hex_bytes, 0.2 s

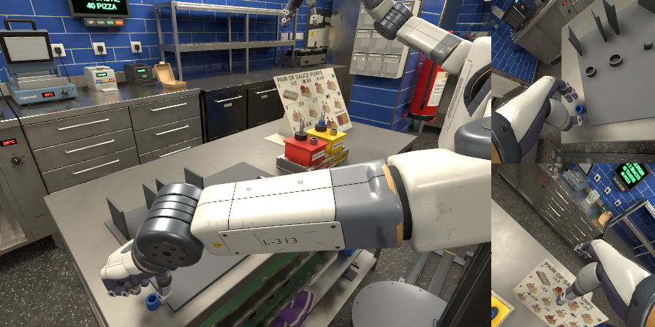R 189 -24 1040, 0 100 0, -83 0 56, 96, tips 15 -12 123, 21 106 124, 4 106 125, -13 107 122, -28 104 102. L -159 386 295, 0 100 0, 87 0 -50, 36, tips 15 -21 125, 24 -72 125, 6 -72 125, -10 -41 66, -21 -39 59. Base. Camera 421, 0 45 89, 100 0 0

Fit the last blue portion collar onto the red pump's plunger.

8008008008008008000008008008008008008008008008008008008008008008008028048AE80280E8019F4800800800800800800800800800800800800800800800800800800
